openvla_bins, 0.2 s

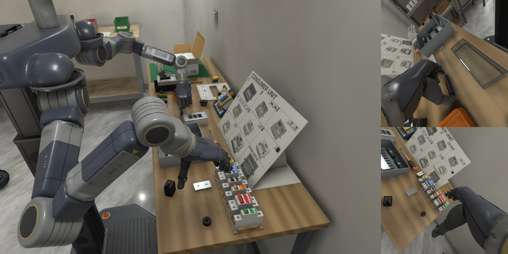R 26 116 596, 4 83 56, 81 -35 46, 96, tips 15 -12 123, 21 106 124, 4 106 125, -13 107 122, -28 104 102. L -48 -95 1273, 4 83 56, -10 -56 83, 45, tips 15 -5 125, 15 -88 126, 6 -43 74, -10 -40 66, -21 -39 59. Base. Camera 656, -4 -83 -56

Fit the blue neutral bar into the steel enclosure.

128 128 128 128 128 128 255 128 128 128 128 128 128 128 128 128 128 128 128 128 128 128 127 127 127 128 128 128 120 128 128 128 128 128 128 128 128 128 128 128 128 128 128 128 128 128 128
